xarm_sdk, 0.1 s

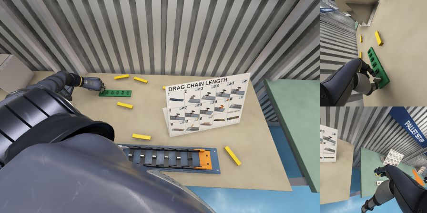R 441 -440 422, 0 0 -100, 100 0 0, 96, tips 15 -12 123, 21 106 124, 4 106 125, -13 107 122, -28 104 102. L 354 654 40, 35 21 -91, -53 85 0, 6, tips 15 -32 124, 15 -62 125, 6 -43 74, -10 -40 66, -22 -39 60. Base. Camera 107 37 751, 43 28 -86, 55 -84 0
right.set_servo_cartesian([440.6, -440.0, 422.3, -180.0, 0.0, 90.0])
right.set_gripper_position(850)
right.move_thumb(15.0, -12.1, 123.1)
right.move_index(21.1, 105.7, 124.2)
right.move_middle(4.0, 106.3, 125.3)
right.move_ring(-12.5, 106.7, 121.6)
right.move_little(-28.2, 104.4, 102.2)
left.set_servo_cartesian([353.8, 653.9, 40.1, -179.8, 24.0, -148.1])
left.set_gripper_position(52)
left.move_thumb(14.6, -31.9, 124.0)
left.move_index(15.3, -62.3, 125.2)
left.move_middle(6.1, -43.3, 74.3)
left.move_ring(-9.8, -40.1, 66.1)
left.move_little(-21.5, -38.9, 59.6)
base.move(0.0, 0.0, 0.0)

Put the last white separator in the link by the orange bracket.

right.set_servo_cartesian([440.6, -440.1, 422.2, -180.0, 0.0, 90.0])
right.move_thumb(14.9, -12.0, 123.1)
left.set_servo_cartesian([353.3, 653.5, 38.2, -179.9, 23.9, -148.1])
left.set_gripper_position(57)
left.move_thumb(14.7, -31.7, 124.0)
left.move_index(15.0, -62.2, 125.1)
left.move_middle(5.7, -43.3, 74.5)
left.move_ring(-9.9, -40.3, 65.2)
left.move_little(-21.3, -38.8, 59.7)
base.move(0.0, 0.1, 0.0)
